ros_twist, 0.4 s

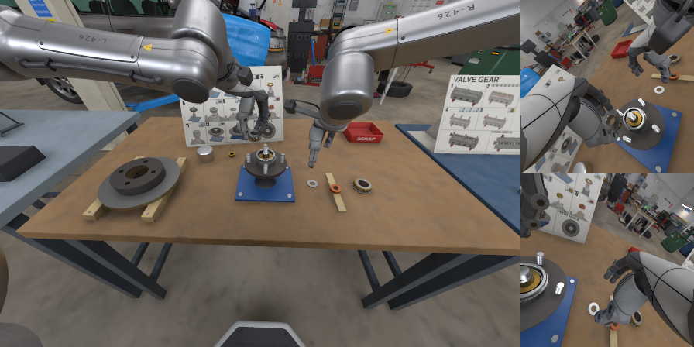R 550 -136 122, 2 5 -100, 94 -33 0, 67, tips 12 9 134, 26 93 135, 7 92 135, -11 44 71. L 562 32 185, 0 0 -100, -82 57 0, 36, tips 14 -23 134, 26 -76 136, 6 -75 135, -11 -46 60. Base. Camera 138 1 414, 74 3 -67, 3 -100 0

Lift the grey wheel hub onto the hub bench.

right_twist: {linear: {x: -0.003, y: 0.198, z: 0.125}, angular: {x: -0.07, y: 0.06, z: -0.66}}
right_gripper: {position: 0.067}
right_thumb: {thumb_x: 0.000, thumb_y: 0.000, thumb_z: 0.000}
right_index: {index_x: 0.000, index_y: 0.000, index_z: 0.000}
right_middle: {middle_x: 0.000, middle_y: 0.000, middle_z: 0.000}
right_ring: {ring_x: 0.000, ring_y: 0.000, ring_z: 0.000}
left_twist: {linear: {x: 0.080, y: 0.205, z: -0.124}, angular: {x: 0.00, y: 0.00, z: 0.00}}
left_gripper: {position: 0.021}
left_thumb: {thumb_x: 0.000, thumb_y: -0.010, thumb_z: -0.005}
left_index: {index_x: 0.001, index_y: 0.009, index_z: -0.003}
left_middle: {middle_x: 0.000, middle_y: 0.004, middle_z: -0.002}
left_ring: {ring_x: 0.000, ring_y: 0.000, ring_z: 0.000}
cmd_vel: {linear: {x: 0.000, y: 0.000}, angular: {z: 0.000}}
